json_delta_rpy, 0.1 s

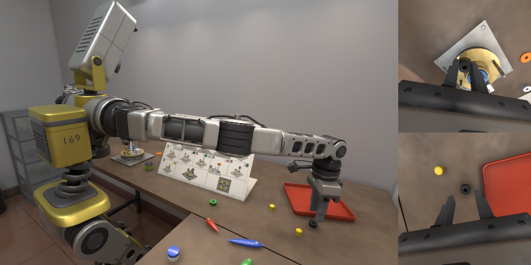R 356 -682 55, 0 0 -100, 88 47 0, 39. L 299 244 85, 0 0 -100, 68 -73 0, 23. Base. Camera -273 -723 453, 75 60 -28, 63 -78 1

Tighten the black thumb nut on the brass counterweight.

{"left": {"rotation": {"roll": 0.0, "pitch": 0.0, "yaw": -11.8}, "grip": 0.00}}
